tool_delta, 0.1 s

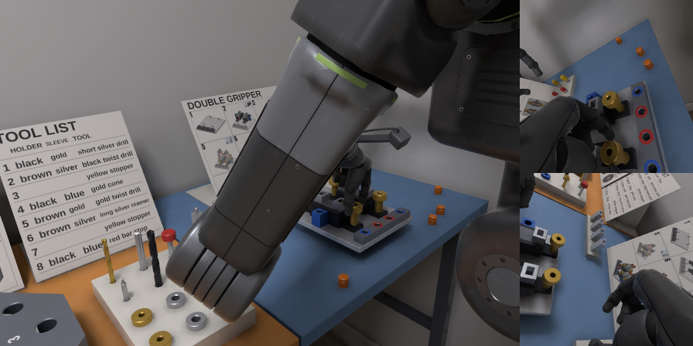R 189 274 916, 0 100 0, -97 0 -23, 21, tips 15 22 124, 15 73 125, 6 44 74, -10 40 66, -22 39 60. L 173 329 670, 0 100 2, -51 1 -86, 16, tips 9 -25 125, 21 -68 126, 7 -45 70, -10 -42 62, -21 -40 56. Base. Camera 425, -2 36 93, 100 4 0

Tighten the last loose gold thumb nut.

R500500500500500500499t500500500i500500500m500500500r500500500l500500500 L500500500500500500495t508495498i494506499m500500499l500500500 B500500500
